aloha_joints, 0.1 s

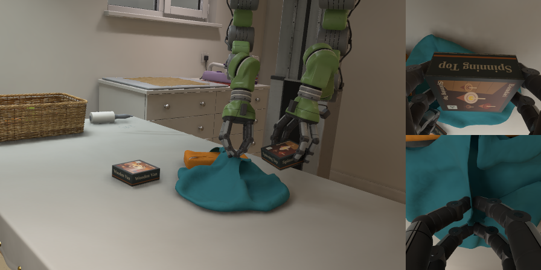R joints -44 2 39 60 150 94 50, 479 169 821, 29 23 -93, -81 58 -11, 0, tips 18 -8 148, 18 6 148, -18 4 147, -18 -5 147. L joints 25 -24 37 101 62 -136 -79, 400 298 849, 19 -11 -98, 33 94 -4, 86, tips 18 52 146, 18 -50 146, -18 -51 147, -18 52 146. Torso joints 726. Camera 1296 870 1123, -68 -70 -23, -72 69 7
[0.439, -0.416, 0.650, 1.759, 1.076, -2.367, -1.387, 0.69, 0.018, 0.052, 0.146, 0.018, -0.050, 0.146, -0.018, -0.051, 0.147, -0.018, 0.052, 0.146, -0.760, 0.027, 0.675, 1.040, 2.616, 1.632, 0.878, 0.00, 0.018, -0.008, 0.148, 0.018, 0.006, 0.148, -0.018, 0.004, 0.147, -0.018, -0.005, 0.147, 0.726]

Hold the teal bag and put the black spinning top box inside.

[0.297, -0.451, 0.629, 1.790, 0.995, -2.309, -1.342, 0.57, 0.018, 0.033, 0.146, 0.018, -0.020, 0.143, -0.018, -0.021, 0.144, -0.018, 0.021, 0.144, -0.685, -0.031, 0.706, 1.121, 2.739, 1.624, 0.813, 0.00, 0.018, 0.023, 0.128, 0.018, -0.037, 0.117, -0.018, -0.035, 0.117, -0.018, 0.035, 0.117, 0.726]
